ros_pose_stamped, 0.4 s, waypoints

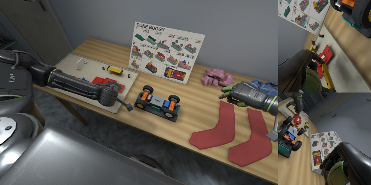R 491 -198 184, 41 33 -85, 21 87 44, 0, tips 21 44 80, 18 48 124, 6 43 75, -10 40 66, -22 39 60. L 381 314 60, -1 47 -88, -100 -2 1, 46, tips 16 -5 125, 15 -86 125, 6 -45 63, -10 -43 56, -22 -42 51. Base. Head 22 55. Camera 89 27 624, 53 22 -82, 38 -93 0
right_pose: {position: {x: 0.4907, y: -0.1979, z: 0.1842}, orientation: {x: 0.149, y: 0.950, z: 0.203, w: 0.183}}
right_gripper: {position: 0.0000}
right_thumb: {thumb_x: 0.0209, thumb_y: 0.0443, thumb_z: 0.0804}
right_index: {index_x: 0.0177, index_y: 0.0476, index_z: 0.1244}
right_middle: {middle_x: 0.0057, middle_y: 0.0431, middle_z: 0.0746}
right_ring: {ring_x: -0.0098, ring_y: 0.0403, ring_z: 0.0662}
right_little: {little_x: -0.0224, little_y: 0.0390, little_z: 0.0596}
left_pose: {position: {x: 0.3811, y: 0.3141, z: 0.0595}, orientation: {x: -0.691, y: 0.680, z: 0.176, w: 0.169}}
left_gripper: {position: 0.0455}
left_thumb: {thumb_x: 0.0157, thumb_y: -0.0047, thumb_z: 0.1248}
left_index: {index_x: 0.0152, index_y: -0.0858, index_z: 0.1254}
left_middle: {middle_x: 0.0065, middle_y: -0.0446, middle_z: 0.0631}
left_ring: {ring_x: -0.0100, ring_y: -0.0427, ring_z: 0.0555}
left_little: {little_x: -0.0219, little_y: -0.0419, little_z: 0.0506}
base: {forward: 0.0000, left: 0.0000, turn_left: 0.000}
head: {pan: 0.388, tilt: 0.955}

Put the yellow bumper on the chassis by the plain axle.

right_pose: {position: {x: 0.4909, y: -0.1983, z: 0.1838}, orientation: {x: 0.149, y: 0.950, z: 0.203, w: 0.183}}
right_thumb: {thumb_x: 0.0209, thumb_y: 0.0437, thumb_z: 0.0797}
right_index: {index_x: 0.0178, index_y: 0.0469, index_z: 0.1244}
right_middle: {middle_x: 0.0059, middle_y: 0.0436, middle_z: 0.0749}
right_ring: {ring_x: -0.0098, ring_y: 0.0403, ring_z: 0.0661}
right_little: {little_x: -0.0224, little_y: 0.0390, little_z: 0.0595}
left_pose: {position: {x: 0.4034, y: 0.1799, z: 0.1186}, orientation: {x: -0.690, y: 0.680, z: 0.180, w: 0.170}}
left_gripper: {position: 0.0303}
left_thumb: {thumb_x: 0.0170, thumb_y: -0.0268, thumb_z: 0.1238}
left_index: {index_x: 0.0167, index_y: -0.0647, index_z: 0.1237}
left_middle: {middle_x: 0.0065, middle_y: -0.0446, middle_z: 0.0634}
left_ring: {ring_x: -0.0103, ring_y: -0.0426, ring_z: 0.0556}
left_little: {little_x: -0.0214, little_y: -0.0419, little_z: 0.0505}
base: {forward: 0.0001, left: 0.0002, turn_left: 0.000}
